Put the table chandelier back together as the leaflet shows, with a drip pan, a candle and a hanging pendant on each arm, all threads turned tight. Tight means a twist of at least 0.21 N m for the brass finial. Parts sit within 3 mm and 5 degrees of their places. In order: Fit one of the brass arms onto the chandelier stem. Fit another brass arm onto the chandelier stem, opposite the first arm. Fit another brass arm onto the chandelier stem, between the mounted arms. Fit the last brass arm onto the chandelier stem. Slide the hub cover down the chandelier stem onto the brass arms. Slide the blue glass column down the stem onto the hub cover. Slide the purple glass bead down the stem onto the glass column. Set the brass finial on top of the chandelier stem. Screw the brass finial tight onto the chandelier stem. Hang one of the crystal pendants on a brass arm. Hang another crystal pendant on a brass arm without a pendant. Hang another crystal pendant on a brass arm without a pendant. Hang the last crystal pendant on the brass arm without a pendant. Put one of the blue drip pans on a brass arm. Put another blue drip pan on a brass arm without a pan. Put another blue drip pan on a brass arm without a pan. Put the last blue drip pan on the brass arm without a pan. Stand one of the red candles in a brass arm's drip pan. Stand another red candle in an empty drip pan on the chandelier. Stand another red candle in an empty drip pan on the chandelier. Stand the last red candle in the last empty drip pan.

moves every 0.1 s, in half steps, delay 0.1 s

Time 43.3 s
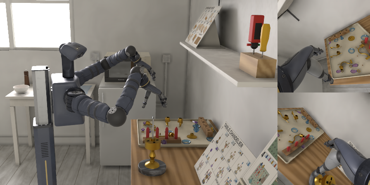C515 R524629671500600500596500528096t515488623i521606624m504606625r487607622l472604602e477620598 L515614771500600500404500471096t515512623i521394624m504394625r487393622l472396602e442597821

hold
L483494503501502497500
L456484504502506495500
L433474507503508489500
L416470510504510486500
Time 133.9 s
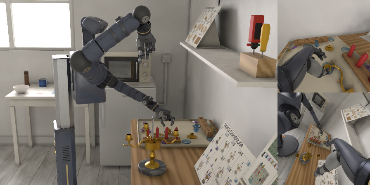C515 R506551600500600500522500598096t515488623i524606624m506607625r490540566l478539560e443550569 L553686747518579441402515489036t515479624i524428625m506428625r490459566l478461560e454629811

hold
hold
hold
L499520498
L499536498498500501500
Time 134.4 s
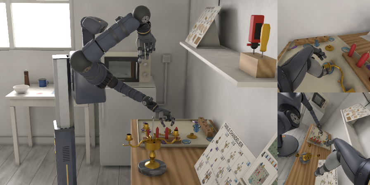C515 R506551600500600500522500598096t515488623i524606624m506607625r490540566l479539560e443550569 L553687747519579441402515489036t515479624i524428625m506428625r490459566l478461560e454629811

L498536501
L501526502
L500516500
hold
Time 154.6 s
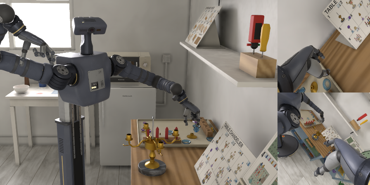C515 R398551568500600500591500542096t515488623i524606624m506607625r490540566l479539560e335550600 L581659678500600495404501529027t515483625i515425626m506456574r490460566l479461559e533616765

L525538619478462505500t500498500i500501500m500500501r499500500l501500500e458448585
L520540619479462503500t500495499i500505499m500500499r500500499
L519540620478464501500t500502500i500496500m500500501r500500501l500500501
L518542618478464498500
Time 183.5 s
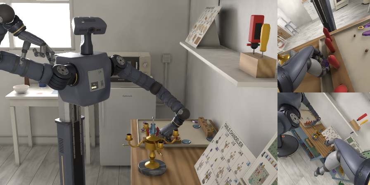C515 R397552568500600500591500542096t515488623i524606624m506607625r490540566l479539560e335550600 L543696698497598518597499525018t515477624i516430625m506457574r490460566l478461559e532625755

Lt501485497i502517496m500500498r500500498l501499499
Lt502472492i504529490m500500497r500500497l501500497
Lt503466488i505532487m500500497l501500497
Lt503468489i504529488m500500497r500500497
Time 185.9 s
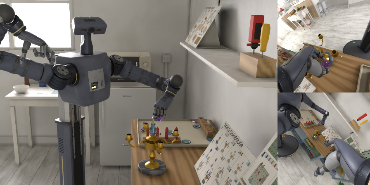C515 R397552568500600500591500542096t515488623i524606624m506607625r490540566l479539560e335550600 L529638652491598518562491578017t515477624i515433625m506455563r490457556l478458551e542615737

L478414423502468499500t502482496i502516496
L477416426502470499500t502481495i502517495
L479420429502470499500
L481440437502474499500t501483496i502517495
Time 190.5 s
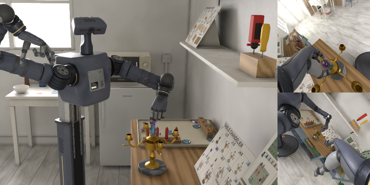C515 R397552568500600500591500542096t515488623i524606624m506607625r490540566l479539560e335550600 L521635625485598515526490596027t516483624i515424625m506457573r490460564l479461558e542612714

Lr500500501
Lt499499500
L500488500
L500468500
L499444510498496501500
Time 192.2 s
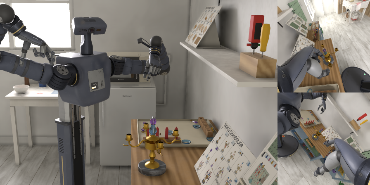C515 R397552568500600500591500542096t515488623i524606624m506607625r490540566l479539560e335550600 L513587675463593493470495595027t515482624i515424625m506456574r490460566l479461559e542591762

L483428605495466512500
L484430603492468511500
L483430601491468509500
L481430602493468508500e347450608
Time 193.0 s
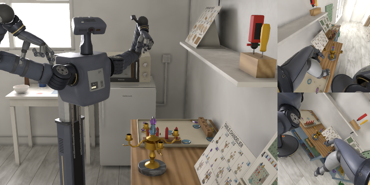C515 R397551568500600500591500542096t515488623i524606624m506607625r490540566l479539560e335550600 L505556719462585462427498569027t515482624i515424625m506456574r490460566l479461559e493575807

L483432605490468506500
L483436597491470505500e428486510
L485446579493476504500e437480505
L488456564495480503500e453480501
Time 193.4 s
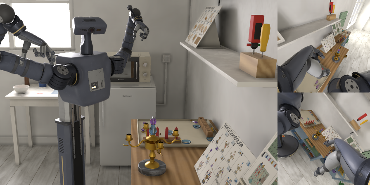C515 R397551568500600500591500542096t515488623i524606624m506607625r490540566l479539560e335550600 L501541741470579447412499548027t515482624i515424625m506456574r490460566l479461559e476574810

L492462555494482501500
L495472541496486500500
L498486522
hold
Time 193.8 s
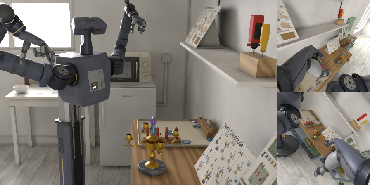C515 R397552568500600500591500542096t515488623i524606624m506607625r490540566l479539560e335550600 L499532753477576440407500536027t515482624i515424625m506456574r490460566l479461559e467571811

hold
L502500499
R509498500
R530496501
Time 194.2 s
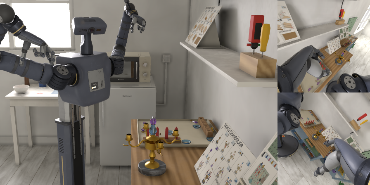C515 R397552568500600500591500542096t515488623i524606624m506607625r490540566l478539560e335550600 L499532753478577440406500535027t515482624i515424625m506456574r490460566l479461559e467571811

R558494502
R588490502e535460481
R609488499e548458467
R619486500e559472446
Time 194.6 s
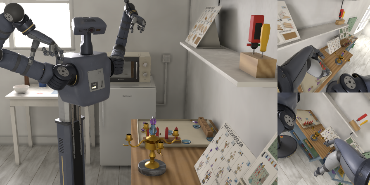C515 R409550568500600500591500542096t515488623i524606624m506607625r490540566l479539560e340545597 L499532753478577440406500535027t515482624i515424625m506456574r490460566l479461559e467571811

R608486502e559478449
R583488505e549472473
R541488512e522482495
R483486523
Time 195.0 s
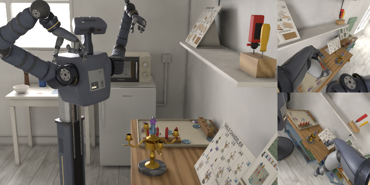C515 R432547568499600500591501542096t515488623i524606624m506607625r490540566l479539560e352538588 L499532753477577440406500535027t515482624i515424625m506456574r490460566l479461559e467571811

R431484532
R398486538e443552518
R389486539e445554521
R395486538e454550521
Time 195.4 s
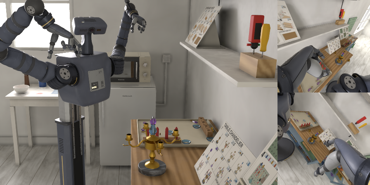C515 R418544576501600500591499541096t515488623i524606624m506607625r490540566l479539560e342547591 L499532754477576440406500535027t515482624i515424625m506456574r490460566l479461559e467571811

R415488531e467538518
R440492524
R462496514
hold
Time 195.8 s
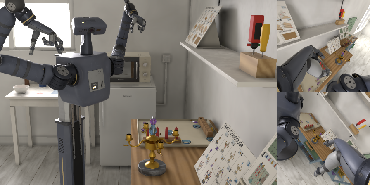C515 R402542582501600500591499541096t515488623i524606624m506607625r490540566l479539560e337553594 L499532754477577440406500535027t515482624i515424625m506456574r490460566l479461559e467571811

hold
R500500500
hold
hold
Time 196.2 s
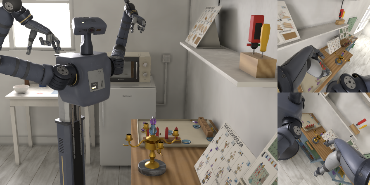C515 R400542582500600500591500542096t515488623i524606624m506607625r490540566l479539560e337554594 L499532753477577440406500535027t515482624i515424625m506456574r490460566l479461559e467571811

B500500504
B500500510
B500500516
B500500522
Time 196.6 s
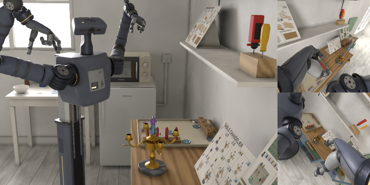C515 R401542582500600500590500543096t515488623i524606624m506607625r490540566l479539560e338554593 L498532754478577439406500534027t515482624i515424625m506456574r490460566l479461559e466571811

B500500527
R503498501 L498500501500498500500 B500500532
B500500537
R500500500 B500500542
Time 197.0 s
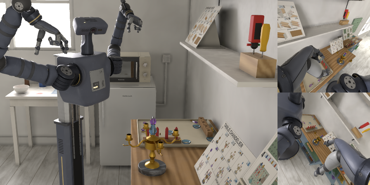C515 R412541581500600500586500551096t515488623i524606624m506607625r490540566l479539560e350553585 L492532762484576437403500524027t515482624i515424625m506456574r490460566l479461559e452571815

B500500546
L501500502 B500500551
B500500555
B500500559
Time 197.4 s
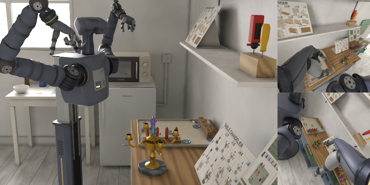C515 R426542581500600500579500561096t515488623i524606624m506607625r490540566l479539560e362554578 L483532770493577436401500512027t515482624i515424625m506456574r490460566l479461559e438571818

B500500563
R502500499 B500500567
B500500570
B500500573
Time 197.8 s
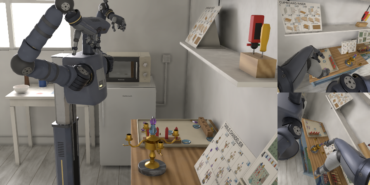C515 R448542584500600500566500575096t515488623i524606624m506607625r490540566l479539560e385554569 L467532781505577436400500493027t515482624i515424625m506456574r490460566l479461559e414571820

B500500575
B500500578
B500500580
B500500582
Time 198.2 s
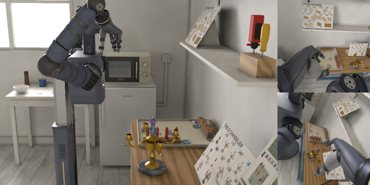C515 R472542594500600500546500589096t515488623i524606624m506607625r490540566l479539560e415553564 L445532790520576439405500470027t515482624i515424625m506456574r490460566l479461559e385571815

B500500583
B500500584
B500500584
B500500585
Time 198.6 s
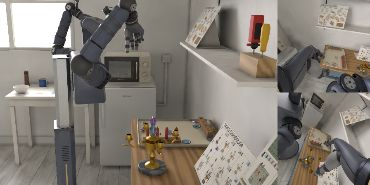C515 R496542610500600500523500597096t515488623i524606624m506607625r490540566l479539560e448553567 L420532793535576446415500447027t515482624i515424625m506456574r490460566l479461559e355571802

B500500585
L499500498 B500500584
B500500583
B500500583
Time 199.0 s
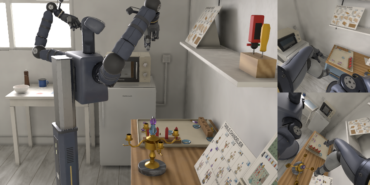C515 R515542633500600500497500600096t515488623i524606624m506607625r490540566l478539560e479553579 L394532790547576456432500427027t515482624i515424625m506456574r490460566l479461559e329571782

B500500581
B500500579
B500500576
B500500574
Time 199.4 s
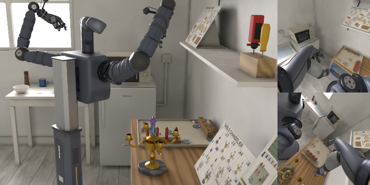C515 R528542662500600500469500595096t515488623i524606624m506607625r490540566l479539560e511553602 L369532779558576471455500411027t515482624i515424625m506456574r490460566l479461559e307571750

B500500571
B500501568
B500501564
B499501560
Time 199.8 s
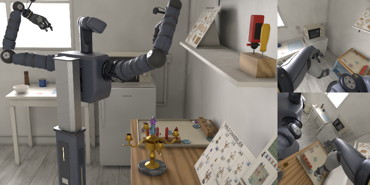C515 R532542683500600500452500587096t515488623i524606624m506607625r490540566l479539560e525553619 L353532768562576483473500404027t515482624i515424625m506456574r490460566l479461559e299571731

B499501556
R499500498 L500500500 B500501552
B500501547
B500501542
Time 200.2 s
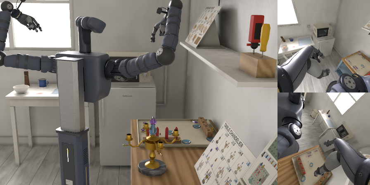C515 R532542702500600500437500578096t515488623i524606624m506607625r490540566l479539560e536553638 L341532754564576494490500400027t515482624i515424625m506456574r490460566l479461559e294571710

R500500500 B500501538
B500501533
L500500500 B500501528
B500501522
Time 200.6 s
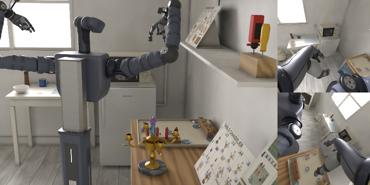C515 R530542716500600500428500570096t515488623i524606624m506607625r490540566l479539560e542554652 L334532745564577502502500400027t515482624i515424625m506456574r490460566l479461559e293571695

B500501517
R502500499 L501500502 B500501511
B500501506
hold
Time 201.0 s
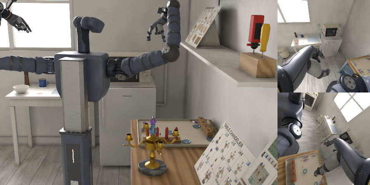C515 R528542722500600500424500565096t515488623i524606624m506607625r490540566l478539560e544554659 L332532741564577505508500400027t515482624i515424625m506456574r490460566l479461559e293571688

hold
hold
R500502500 L500502500 B500500500
R500508500e500508500 L500508500e500508500
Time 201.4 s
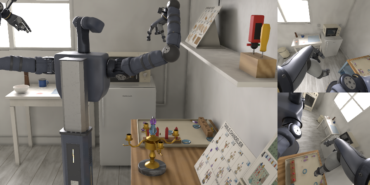C515 R528542722500600500424500565096t515488623i524606624m506607625r490540566l479539560e544554660 L332532740564577505508500400027t515482624i515424625m506456574r490460566l479461559e293571687

R500516500e500516500 L500516500e500518500
R500526500e500526500 L500526500e500526500
R500534500e500534500 L500534500e500534500
R500542500e500540500 L500540500e500542500
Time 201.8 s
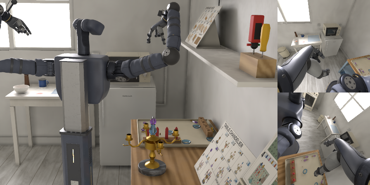C515 R528546722500600500424500565096t515488623i524606624m506607625r490540566l479539560e545557660 L332537740564577505508500400027t515482624i515424625m506456574r490460566l479461559e293574687

R500548500e503548501 L500548500e498548501
R500548500e503550501 L500550500e498550501
R500546500e502546499 L500546500e500546500
R500542500e500542500 L500540500e500540500
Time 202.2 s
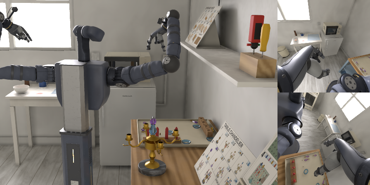C515 R528557722500600500424500565096t515488623i524606624m506607625r490540566l479539560e545568660 L332547740564576505508500400027t515482624i515424625m506456574r490460566l479461559e293585688

R500540500e500540500 L500540500e500540500
R500540500e500540500 L500540500e500540500
R500538500e500538500 L500538500e500538500
R500536500e500536500 L500536500e500536500
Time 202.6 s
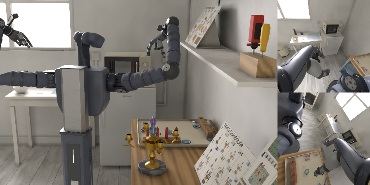C515 R528567722500600500424500565096t515488623i524606624m506607625r490540566l479539560e545579660 L332557740564576505508500400027t515482624i515424625m506456574r490460566l479461559e293596688

R500536500e500536500 L500536500e500536500
R500536500e500536500 L500538500e500536500
R500536500e500536500 L500538500e500538500
R500536500e500538500 L500536500e500536500
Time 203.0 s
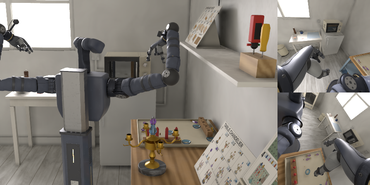C515 R528574722500600500424500565096t515488623i524606624m506607625r490540566l479539560e545585660 L332565740564577505508500400027t515482624i515424625m506456574r490460566l479461559e293602688

R500538500e500538500 L500536500e500536500
R500538500e500536500 L500536500e500536500
R500536500e500536500 L500536500e500536500
R500534500e500536500 L500536500e500536500
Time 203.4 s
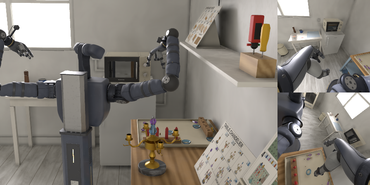C515 R528582722500600500424500565096t515488623i524606624m506607625r490540566l479539560e545594660 L332573740564577505508500400027t515482624i515424625m506456574r490460566l479461559e293611688

R500534500e500536500 L500536500e500536500
R500534500e498534501 L500534500e500534500
R500540500e500540500 L500538500e500540500
R500542500e500542500 L500540500e500540500
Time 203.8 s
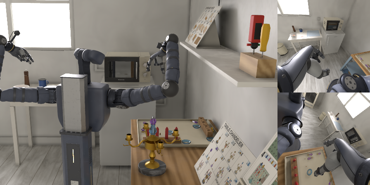C515 R528590722500600500424500565096t515488623i524606624m506607625r490540566l479539560e545601660 L332581740564577505508500400027t515482624i515424625m506456574r490460566l479461559e293619688

R500540500e500540500 L500540500e500540500
R500538500e500538500 L500540500e500540500
R500538500e500538500 L500538500e500538500
R500536500e500536500 L500536500e502536499
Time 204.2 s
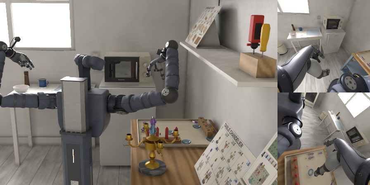C515 R528599722500600500424500565096t515488623i524606624m506607625r490540566l479539560e545610660 L332590740564576505508500400027t515482624i515424625m506456574r490460566l479461559e293628688

R500536500e498536501 L500536500e502536499
R500534500e496532500 L500534500e502534499
R500528500e495526498 L500526500e502528499
R500518500e497518499 L498518501e502518499
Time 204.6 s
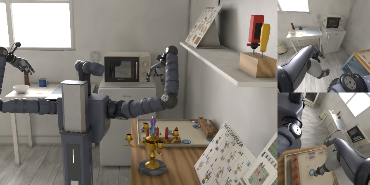C515 R528607722500600500424500565096t515488623i524606624m506607625r490540566l479539560e545618660 L332597740564576505508500400027t515482624i515424625m506456574r490460566l479461559e293636687

R500510500e500512500 L500510500
L500504500
L500502500
hold
hold
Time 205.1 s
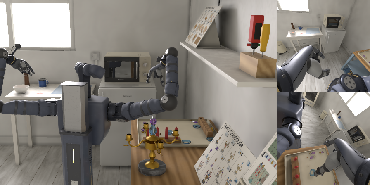C515 R528609722500600500424500565096t515488623i524606624m506607625r490540566l479539560e544621660 L332599740564577505508500400027t515482624i515424625m506456574r490460566l479461559e293638687

hold
Rm500499500
Ri498500500m499485500
Ri494500500m499453485
Ri493499500m500444465
Ri494499500m501457453
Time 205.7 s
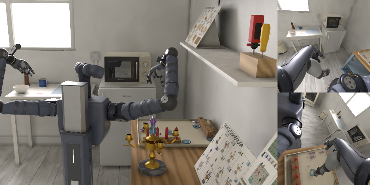C515 R528609722500600500424500565087t515488623i520606624m505574619r490540566l479539560e544621660 L332599740564577505508500400027t515482624i515424625m506456574r490460566l479461559e293638687

Ri497500500m502481464
Rm501495482
hold
hold
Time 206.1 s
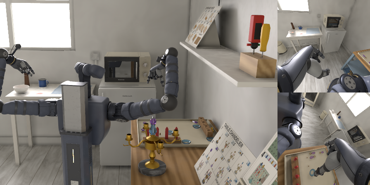C515 R528609722500600500424500565071t515488623i515605624m506544575r490540566l479539560e544621660 L332599740564577505508500400027t515482624i515424625m506456574r490460566l479461559e293638687

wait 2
R500502504
R503506519498498501500
R510514538496496500500
R516524558496496500500
